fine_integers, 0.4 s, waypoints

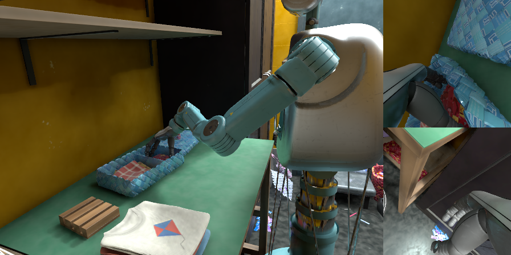R 141 -401 733, -34 0 -94, 94 0 -34, 42, tips 15 18 124, 21 75 126, 4 75 125. L 591 130 834, 8 40 -91, -98 18 0, 96, tips 15 12 123, 21 -106 124, 4 -106 126. Base. Camera 83 973 1258, 38 -88 -30, -92 -38 -5
14079,-40066,73279,-20321,-20334,3618,4180,1507,1826,12449,2099,7506,12568,392,7506,12537,59052,12983,83408,-17935,21414,3771,9600,1526,1249,12293,2129,-10564,12416,389,-10619,12551,0,0,0

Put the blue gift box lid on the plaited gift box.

14078,-40065,73280,-20320,-20334,3616,4108,1512,1829,12470,2089,7496,12612,384,7492,12500,59170,12457,89539,-17981,21399,3758,9600,1536,1217,12317,2117,-10498,12415,396,-10643,12547,-53,16,0
